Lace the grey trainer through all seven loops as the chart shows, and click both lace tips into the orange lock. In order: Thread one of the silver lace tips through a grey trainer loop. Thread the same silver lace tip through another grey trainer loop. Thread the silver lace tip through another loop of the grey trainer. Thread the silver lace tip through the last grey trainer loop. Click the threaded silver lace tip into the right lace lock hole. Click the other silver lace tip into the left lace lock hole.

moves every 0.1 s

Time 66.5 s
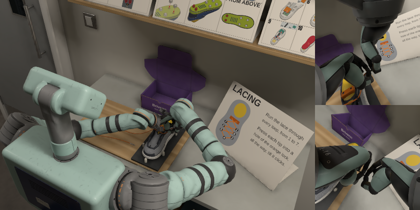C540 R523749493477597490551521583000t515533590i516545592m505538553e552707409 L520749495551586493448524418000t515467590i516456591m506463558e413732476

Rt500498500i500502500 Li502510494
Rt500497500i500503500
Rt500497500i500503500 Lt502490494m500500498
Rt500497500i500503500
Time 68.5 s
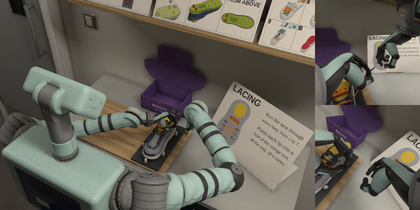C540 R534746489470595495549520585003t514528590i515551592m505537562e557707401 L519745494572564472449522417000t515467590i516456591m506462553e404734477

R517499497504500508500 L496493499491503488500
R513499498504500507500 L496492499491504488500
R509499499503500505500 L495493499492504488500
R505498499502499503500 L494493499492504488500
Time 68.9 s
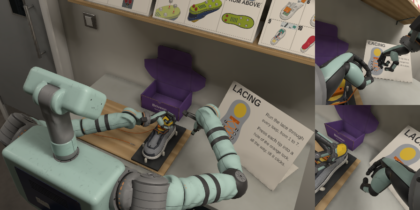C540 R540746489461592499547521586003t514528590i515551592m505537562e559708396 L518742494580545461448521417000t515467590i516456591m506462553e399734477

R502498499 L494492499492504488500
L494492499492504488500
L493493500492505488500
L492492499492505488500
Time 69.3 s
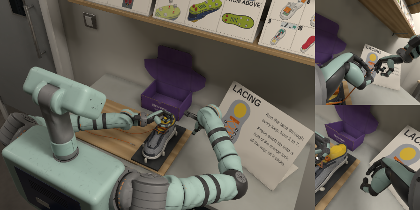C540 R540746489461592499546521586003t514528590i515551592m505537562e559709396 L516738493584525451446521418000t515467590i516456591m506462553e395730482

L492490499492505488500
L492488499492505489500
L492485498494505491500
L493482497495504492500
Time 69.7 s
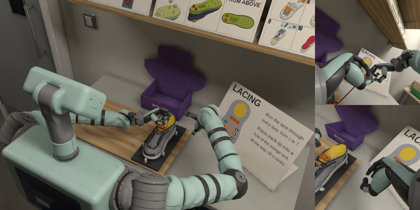C540 R540746489461592499546521586003t514528590i515551592m505537562e559709396 L513732493582506444444521420000t515467590i516456591m506462553e394722488

L495477496497502494500
L497471494498501497500
L500464492498501498500
L502458491498501497500
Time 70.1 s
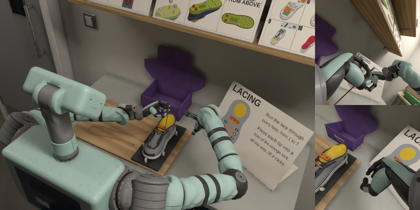C540 R540746489461592499546521586003t514528590i515551592m505537562e559709396 L512718491582500442443521420000t515467590i516456591m506462553e392721489

L504453490498501497500
L505450489499501497500
L506449488499501497500
L507450489499501498500
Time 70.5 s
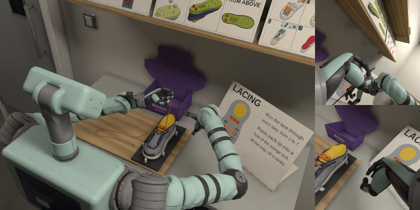C540 R540746489461592499546521586003t514528590i515551592m505537562e559709396 L515697486581496441443521421000t515467590i516456591m506462553e396724486

L507450489499500498500e524501496
L507449488499500498500e526497498
L507449489499500498500
L507450489499500498500
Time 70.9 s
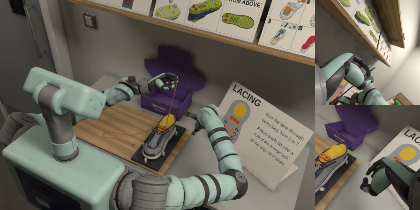C540 R540746489461592499546521586003t514528590i515551592m505537562e559709396 L518678482580494441443521421000t515467590i516456591m506462553e407723485

L508449489
L508449489499500499500
L507450489
L507450489499500499500
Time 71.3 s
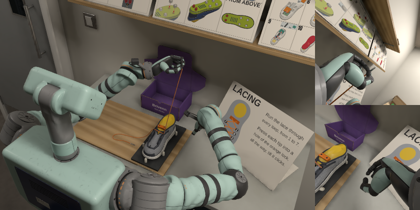C540 R540746489461592499546521586003t514528590i515551592m505537562e559709396 L523656478580492440443521421000t515467590i516456592m506462553e419713487

L507450489499500498500
L507450489
L506454490
L504460491
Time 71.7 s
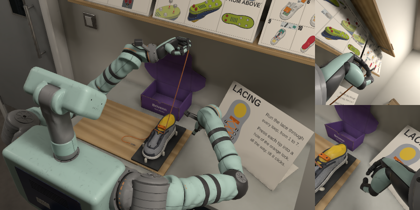C540 R540746489461592499546521586003t514528590i515551592m505537562e559709396 L527633473580490440443521421000t515467590i516456592m506462553e430699488

L504466492
L504472493
L502483495
hold
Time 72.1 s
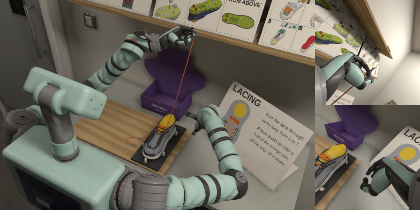C540 R540746489461592499546521586003t514528590i515551592m505537562e559709396 L529623471580490440443521421000t515467590i516456592m506462553e434689487

hold
hold
hold
hold
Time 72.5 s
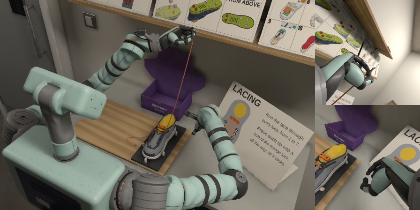C540 R540746489461592499546521586003t514528590i515551592m505537562e559709396 L529623471580490441443521420000t515467590i516456592m506462553e434690487

R498499499 L497499499
hold
R498498500
hold
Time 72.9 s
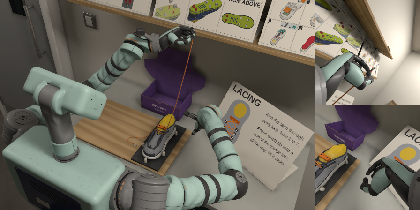C540 R540746489461592499546521586003t514528590i515551592m505537562e559709396 L529623471580490441443521420000t515467590i516456592m506462553e434690487

hold
hold
L497491498
L495484499
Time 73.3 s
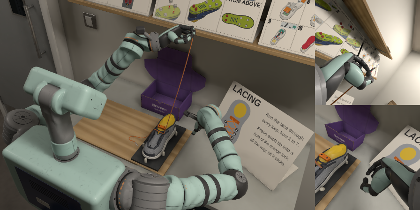C540 R540746489461592499546521586003t514528590i515551592m505537562e559709396 L529621471580490441443521420000t515467590i516456592m506462553e435689487

L485486503500500501500
L473492509501499501500e479494514
L462497516502499502500e469498518
L455501520502498504500
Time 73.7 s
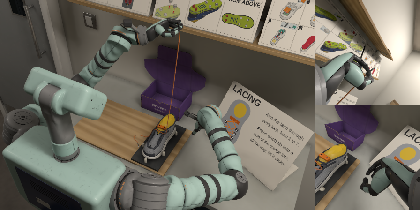C540 R540746489461592499546521586003t514528590i515551592m505537562e559709396 L519619475581493442444521420000t515467590i516456592m506462553e426686492

L453504520503498504500
L453507520503498504500
L454508520503498505500
L455508520503498505500
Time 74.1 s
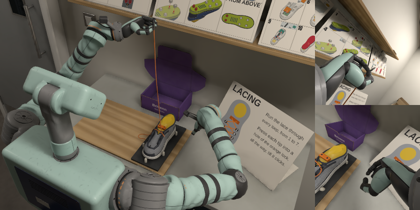C540 R540746489461592499546521586003t514528590i515551592m505537562e559709396 L496623486584501445446520418000t515467590i516456592m506462553e407688499

L455509520503499505500
L455511520504499505500
L455511520504498505500e459509499
L455511521503498505500e461509496
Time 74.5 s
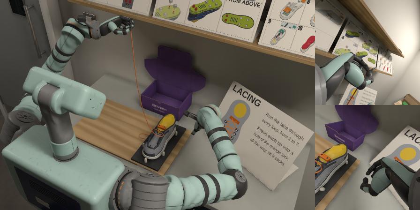C540 R540746489461592499546521586003t514528590i515551592m505537562e559709396 L476629495585510448448520417000t515467590i516456592m506462553e387690500

L456512520503498505500e461509494
L456513520504498506500e462509492
L457515520504498506500e466509491
L457515520504497506500t503490495e468509489
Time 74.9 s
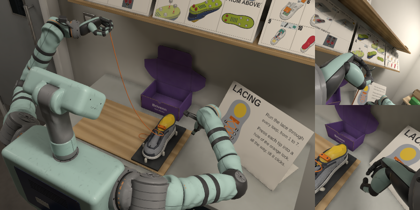C540 R540746489461592499546521586003t514528590i515551592m505537562e559709396 L459635503586518452449520417000t515467590i516456592m506462553e370694496

L458516520504497506500e470509488
L458515520504498506500e472508487
L458518520504498506500e476509487
L459519519504497507500e479509487
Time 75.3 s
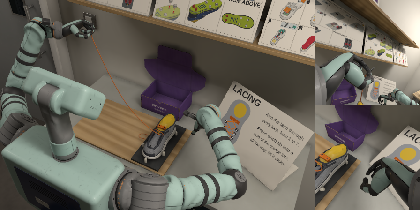C540 R540746489461592499546521586003t514528590i515551592m505537562e559709396 L438644514586530458451521415000t516467590i516456592m506462553e358698490

L461521519504497507500
L462523519504497508500
L463526518505497509500
L466528517506496509500
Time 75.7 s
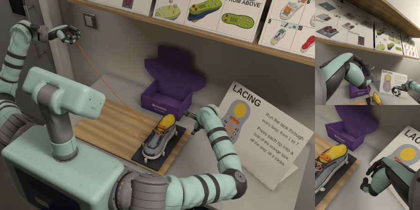C540 R540746489461592499546521586003t514528590i515551592m505537562e559709396 L422656522583543465453521414000t516467590i516456592m506462553e349702484

L471532515506496510500e489512488
L476536512506497512500e492513489
L482537510507497513500e493512489
L486535507507496513500e494511490
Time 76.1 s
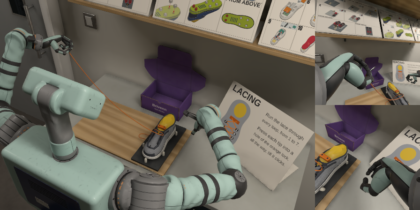C540 R540746489461592499546521586003t514528590i515551592m505537562e559709396 L411673528576559474454521414000t516467590i516456592m506462553e345707478

L489535505507497513500e496512490
L491535504507497513500e497512491
L493534504507497513500e498512491
L495535503507497513500e500514492
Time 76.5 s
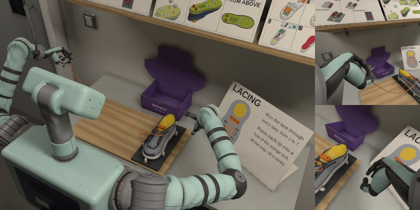C540 R540746489461592499546521586003t514528590i515551592m505537562e559709396 L408687531566573483454521414000t516467590i516456592m506462553e343713473

L497535502506497513500e502515491
L498536502506497513500e503516491
L500537501507497513500e504518490
L502539500507497513500e506520489
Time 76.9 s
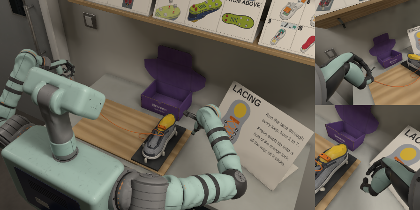C540 R540746489461592499546521586003t514528590i515551592m505537562e559709396 L406705532550586494454521414000t516467590i516456592m506462553e344721469

L505540499507497512500e509522488
L508542498506498512500e511524487
L510543497505498511500e514524487
R498498500 L512540497505498509500e515524485
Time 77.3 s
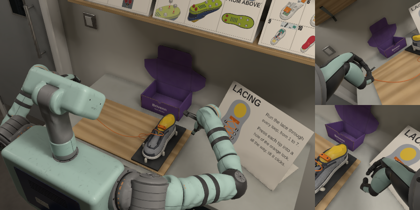C540 R540746489461592499546521586003t514528590i515551592m505537562e559709396 L409727533533594504453520414000t516467590i516456592m506462553e349732463

R489496504 L515537495504499506500e517523485
R481494507 L516533494503499504500
R485495505 L510519496
hold
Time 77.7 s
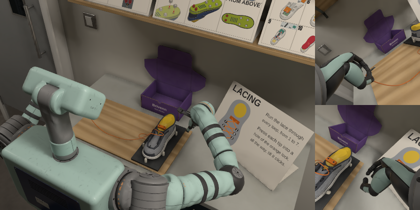C540 R534745492461592499546521586003t514528590i515551592m505537562e558708399 L414739531528596508453521414000t516467590i516456592m506462553e355740457

hold
hold
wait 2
R501499499 L501498499
L502498499
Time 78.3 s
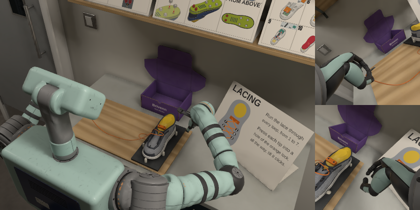C540 R534745492461592499546521586003t514528590i515551592m505537562e558708399 L414739531528596508453521414000t516467590i516456592m506462553e355740457

R501499498
hold
hold
hold
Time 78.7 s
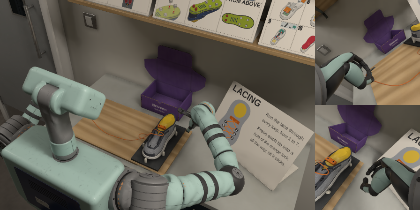C540 R534745492461592499546521586003t514528590i515551592m505537562e558709399 L415739531528596508453521414000t516467590i516456592m506462553e355740457

hold
R479494509 L514510494500500499500
R459491518 L529520489500501498500
R456491520 L537521487499501497500
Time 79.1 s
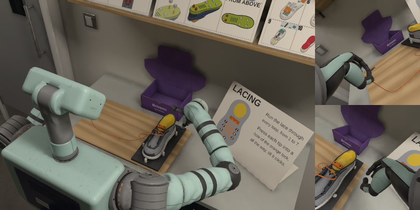C540 R526743496461592499546521586003t514528590i515551592m505537562e555708405 L421743529529595508453521414000t516467590i516456592m506462553e359743455

R459493518 L542518485499501496500e530517491
R462495515 L545516482499501496500e533517490
R465498513 L547513481499501496500
R467500512501501501500 L548511481499501495500
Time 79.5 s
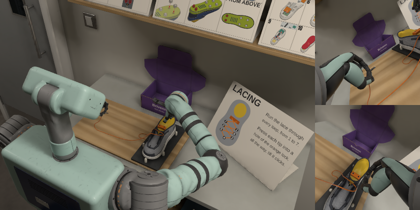C540 R508742503461592499546521586003t514528590i515551592m505537562e546708416 L441751523535594505453522414000t516467590i516456592m506462553e372750451

R469502512500501502500 L548510481498501494500
R468505513500500503500 L547510481498501495500
R467507513501500503500 L545508482498502495500
R470507511501501503500 L536505485499501496500e519502497
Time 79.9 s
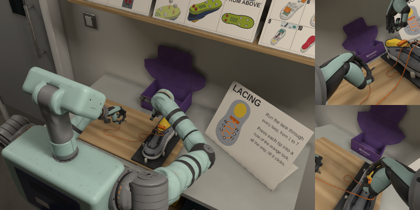C540 R494745509457590499546523586003t514528590i515551592m505537562e537709424 L462756515542591502453523415000t516467590i516456592m506462553e385754448

R476505509500501502500 L525503489500501497500t501490495i502510492e507499503
R486502504 L512500494500501498500e501498504
Le500499503
L500498498
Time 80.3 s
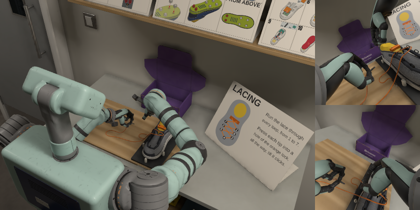C540 R487747512456590499546524585003t514528590i515551592m505537562e532709427 L469757513545589501453524415000t516467590i516456592m506462553e387753448

hold
L500499499
hold
hold
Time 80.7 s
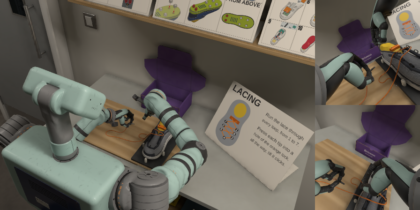C540 R487747512456590499546524585003t514528590i515551592m505537562e532710427 L469757512545589501453524415000t516467590i516456592m506462553e387753448

hold
hold
R503501493501501497500i500499500 L505501497502500500500
R507505486503501493500 L510503494504501499500
R509507481504501490500t500503499i500497499 L513505492505501499500e499500499
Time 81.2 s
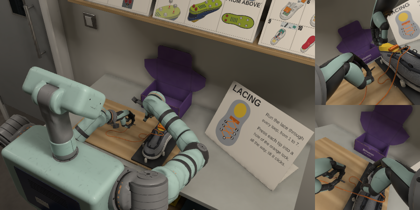C540 R488748510459591501548521585003t514528590i515551592m505537562e534711425 L471758512545589503453526416000t516467590i516456592m506462553e388754447

R510507478504502488500t500502500i500498500 L515506491506501499500e495499503
R511509478503502488500t500501500i500499500 L515506491506501499500
R510510480503502489500t500502499i500497499m500500499 L515506492506502499500
R508510483502501491500t500500501i500499500m500500501 L515506492505501499500e503500500
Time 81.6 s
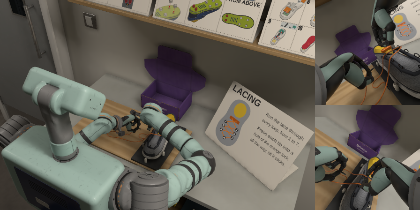C540 R494753501477597508553505585000t514530590i515548591m505537562e539714419 L478762509546588510452535420000t516467590i516456592m506462553e388754446

R506510486501501494500t500501500i500498499m499500500 L514505492503501499500e500498505
R503512491501500497500t500500501i500499501m500500501 L512503492e503499503
R500512496t500501500i500499500 L510501492e507500499
R499512499t501503499i501497499m500500499 L510500492t500491495e507500499
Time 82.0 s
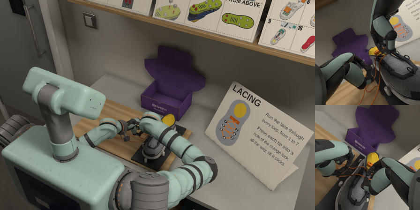C540 R496758497483598510554501584000t515531590i515547591m505537562e540717416 L483764506547587512451537421000t516467590i516456592m506462553e390754447

R498512501t500501500i500499500m500500501 L509500493e505499502
R497509501i500501501 L506500495e502499504
R498505501t500496501i499505501m500500501 L504499496e500499505
R499502500t500494500i499506500 Le500499504
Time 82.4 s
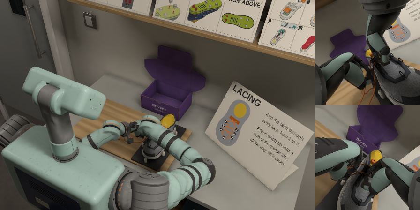C540 R495763498483598510554501584000t515532590i516547592m505537563e539719416 L487765503547587512451537421000t516467590i516456592m506462553e391754448

hold
Rt500497500
hold
Ri500502501
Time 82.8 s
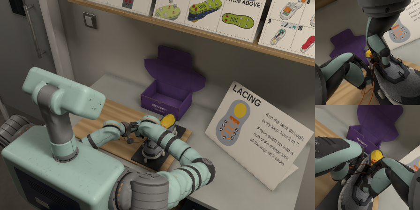C540 R495763498483598510554501584004t515527590i515551591m505537563e538719416 L487765503547587512451537421000t516467590i516456592m506462553e391753448

hold
hold
hold
Ri499502500
L499498500
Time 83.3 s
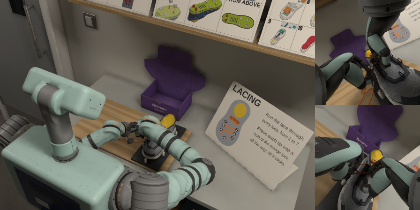C540 R495763498483598510554501584005t515526590i515551591m505537563e538719416 L487765503547587512451537421000t516467590i516456592m506462553e391753448

L496498501
Ri499502501 L494499502
L494499502
L494498499
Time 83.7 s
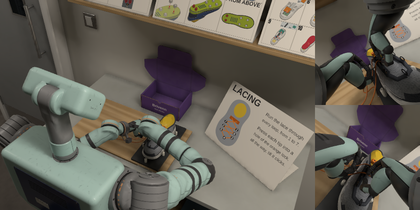C540 R495763498483598510553501584005t515526590i515552591m505537563e538719416 L486765504547587512451537421000t516467590i516456592m506462553e389753449

Ri499502501 L496497494
L499497492
L502497494
L505498496
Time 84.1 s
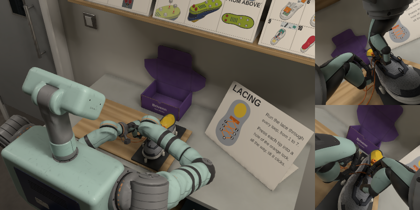C540 R495763498483598510554501584005t515526590i515552592m505537563e538719416 L485764502547587512451537421000t516467590i516456592m506462553e388754447

L506498497
L506498499
L505498502
L504498504
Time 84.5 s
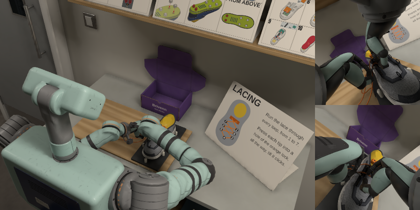C540 R495763498483598510554501584005t515526590i515552592m505537563e538719416 L487764502547587512451537421000t516467590i516456592m506462553e391754447

L503498506
L502498506
L502499504
hold
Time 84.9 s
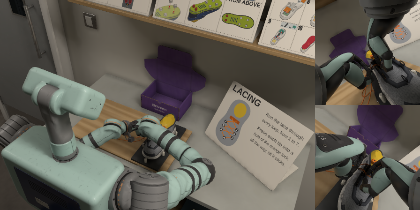C540 R495763498483598510554501584005t515526590i515552592m505537563e538719416 L488764504547587512451537421000t516467590i516456592m506462553e392753449

L499500498
L497501496
L497501496
L498500496
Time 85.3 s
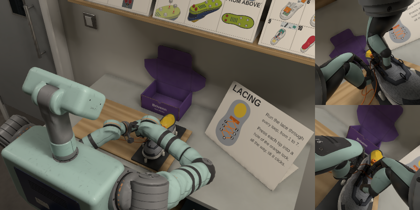C540 R495763498483598510554501584005t515526590i515552592m505537563e538719416 L488764504547587512451537421000t516467590i516456592m506462553e391753448

hold
hold
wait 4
R499497499
R499495498i500501500 Li503511491
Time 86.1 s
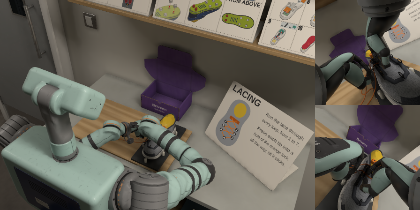C540 R495763498483598510554501584006t515526590i515553592m505537563e538719416 L487765503547587512451537421000t516467590i516456592m506462553e391754448

R498496497
R497498495i500499499
R497500495
R499502497i500499500
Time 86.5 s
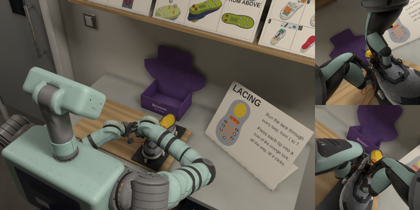C540 R494763496483598510554501584006t515526590i515553591m505537563e539719415 L487765503547587512451537421000t516467590i516456592m506462553e391754448

R500502499
R500502500
R501501502
R502500504
